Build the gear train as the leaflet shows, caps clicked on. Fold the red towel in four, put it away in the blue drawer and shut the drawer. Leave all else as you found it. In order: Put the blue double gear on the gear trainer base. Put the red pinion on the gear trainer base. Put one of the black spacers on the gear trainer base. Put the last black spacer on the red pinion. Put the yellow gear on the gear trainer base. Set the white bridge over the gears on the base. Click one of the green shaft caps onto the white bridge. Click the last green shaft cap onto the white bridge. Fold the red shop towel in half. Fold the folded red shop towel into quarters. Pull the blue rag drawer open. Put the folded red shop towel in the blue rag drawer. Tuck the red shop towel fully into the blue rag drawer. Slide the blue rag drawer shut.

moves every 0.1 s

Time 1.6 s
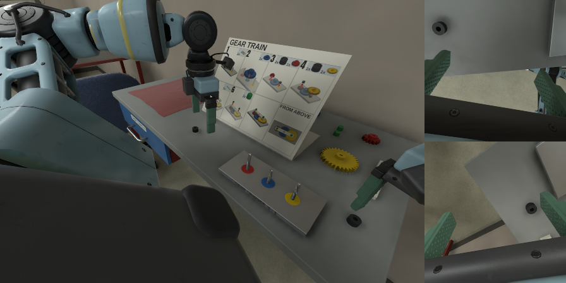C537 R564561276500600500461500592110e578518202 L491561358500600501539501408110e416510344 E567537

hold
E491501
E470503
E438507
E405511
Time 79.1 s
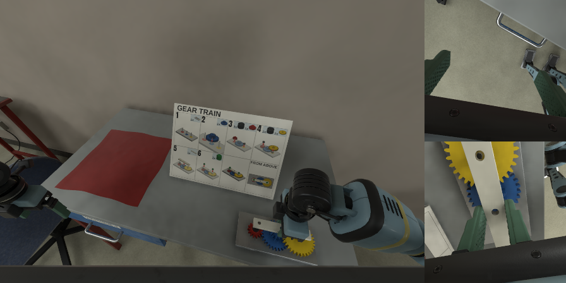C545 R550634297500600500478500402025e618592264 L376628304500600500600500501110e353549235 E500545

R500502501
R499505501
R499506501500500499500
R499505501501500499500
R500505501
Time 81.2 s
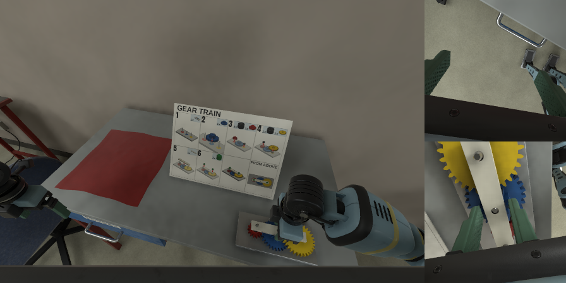C545 R549639298501600501475501403034e617594263 L376628304500600500600500501110e353549235 E500545

R504471501500511500500e483525487
R520468504499510500500e497511488
R539469509499505500504e519486491
R554481514500496500500
R561495515500490500503
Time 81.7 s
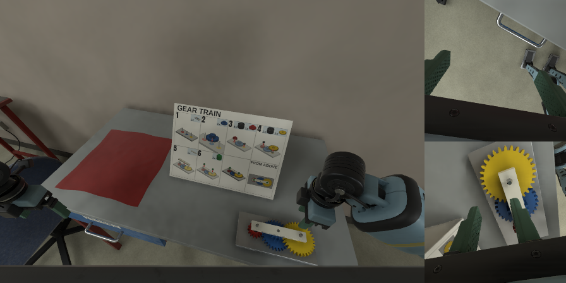C545 R567625302500600500469500405041e621593256 L376628304500600500600500501110e353549235 E500545

R563501515500487500500
R563501516500486500503
R563501517500487500500
R563501516500487500503
R563501516501487500500
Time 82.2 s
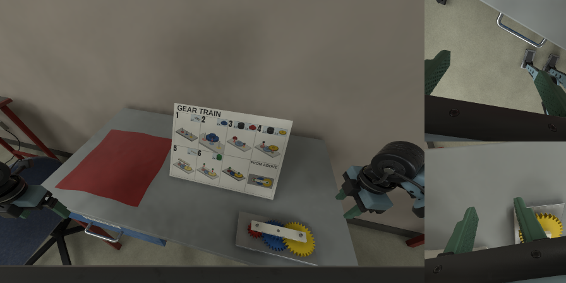C545 R601626311500600499494499400047e637575244 L376628304500600500600500501110e353549235 E500545

R564501516501487499503
R562502516500487499500
R558501515500487500500
R548501512500489500500
R534501509501492500500
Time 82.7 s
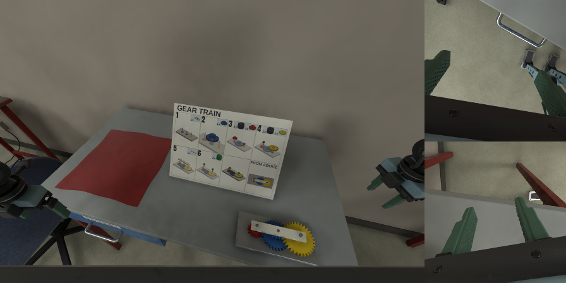C545 R629626318500600499514500401050e640567242 L376628304500600500600500501110e353549235 E500545

R517501504
R504500501500499499500
hold
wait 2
R500500500
hold
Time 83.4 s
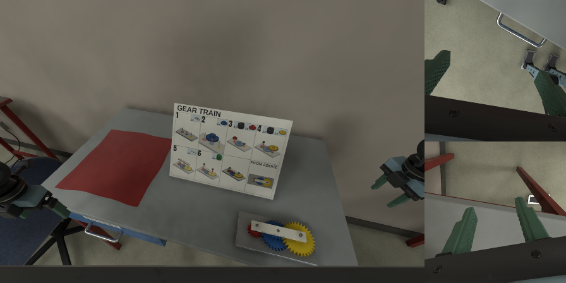C545 R634626319500600500518500402050e640567243 L376628304500600500600500501110e353549235 E500545

R499500500
hold
hold
hold
B500498504
B499494516
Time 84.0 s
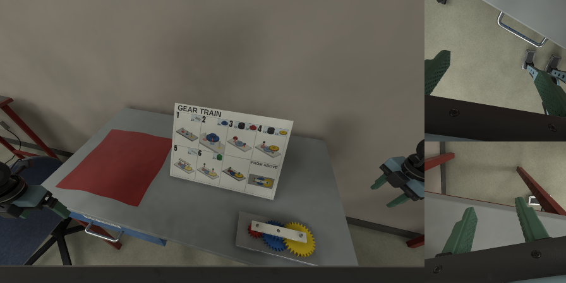C545 R634626319500600500518500402050e640567242 L376628304500600500600500501110e353549235 E500545

B497487532
B496481547
B496477558
B496474566
B496472570
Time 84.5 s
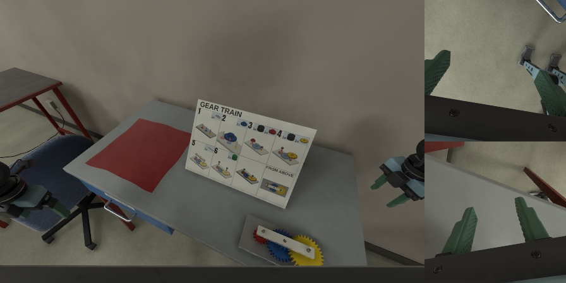C545 R633626319500600500518500402050e639567240 L376628304500600500600500501110e352549239 E500545

B496471571
B496473567
B497476560
B497480549
B498486536
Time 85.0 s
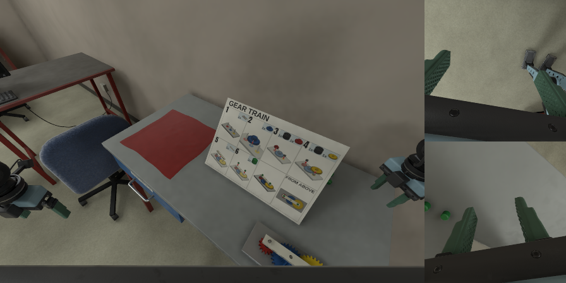C545 R633626319500600499518499402050e639567241 L375628304500600500600500501110e352549237 E500545

B499493520
hold
hold
hold
hold
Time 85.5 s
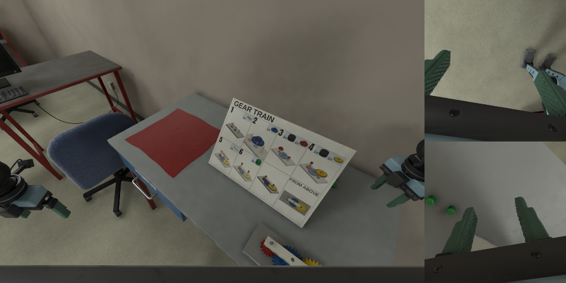C545 R634626319500600500518500402050e640567243 L376628304500600500600500501110e353549235 E500545

hold
R498503512500499500500
R494507526500498500500
R491511540500497500500
R490513549500496500500
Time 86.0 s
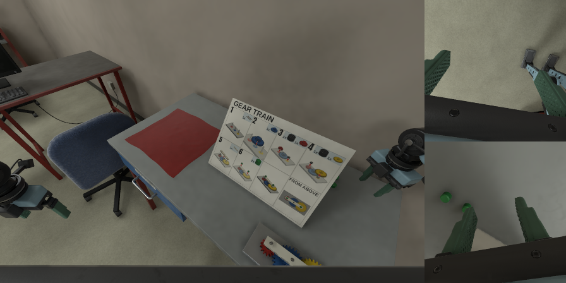C545 R631630332500600500521500402050e635574253 L376628304500600500600500501110e353549235 E500545

R488514552500495500500
R488513550501495499500
R491510541501496499500
R494507529
R497504516
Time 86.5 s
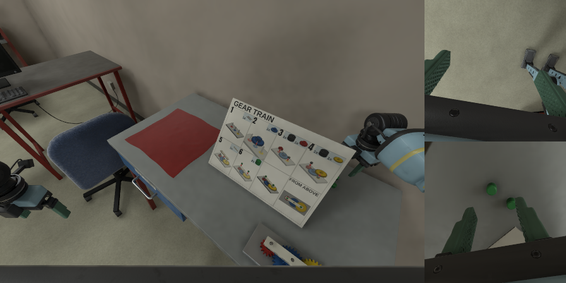C545 R626635353500600500527500404050e619579276 L376628304500600500600500501110e353549235 E500545

hold
hold
hold
R502513500500499500497
R503525500500499500493
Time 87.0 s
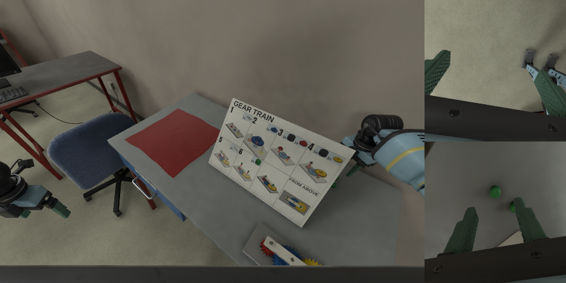C545 R627639354500600500527500404043e617579278 L376628304500600500600500501110e353549235 E500545

R502531500
R502529500
R500525499
R500519499
R500510500
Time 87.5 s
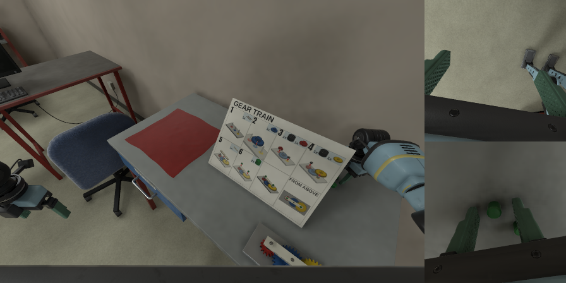C545 R627652353500600500528500404043e613583279 L376628304500600500600500501110e353549235 E500545

hold
hold
R501500500500500500460
R501500500500500500460
R500500500500500500462
hold
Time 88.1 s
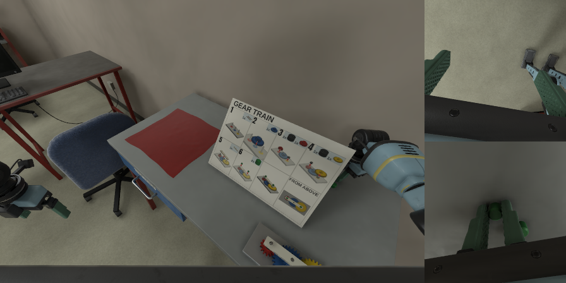C545 R627652354500600500528500404017e612583280 L376628304500600500600500501110e353549235 E500545

hold
hold
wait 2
R500485499
R500467497
R501452490501499500500
